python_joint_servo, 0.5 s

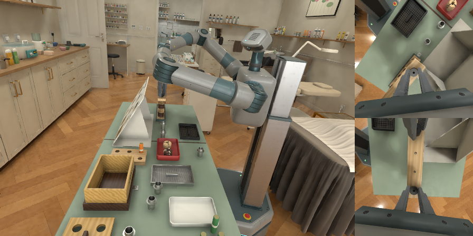R joints 128 26 -126 95 -57 73 134, 620 -163 176, 0 0 -100, 99 15 0, 28. L joints 104 17 -88 96 104 -95 -129, 575 11 177, 0 0 -100, 47 88 0, 27. Torso joints 538. Base. Camera 276 1201 580, 14 -90 -42, -98 -19 9
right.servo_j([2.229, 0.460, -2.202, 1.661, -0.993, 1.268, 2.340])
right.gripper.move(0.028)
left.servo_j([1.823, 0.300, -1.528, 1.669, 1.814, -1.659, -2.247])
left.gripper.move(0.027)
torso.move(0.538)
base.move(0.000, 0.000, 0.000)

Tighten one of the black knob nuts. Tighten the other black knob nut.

right.servo_j([2.202, 0.475, -2.155, 1.659, -1.024, 1.299, 2.146])
right.gripper.move(0.043)
left.servo_j([1.839, 0.301, -1.553, 1.672, 1.829, -1.638, -2.037])
left.gripper.move(0.042)
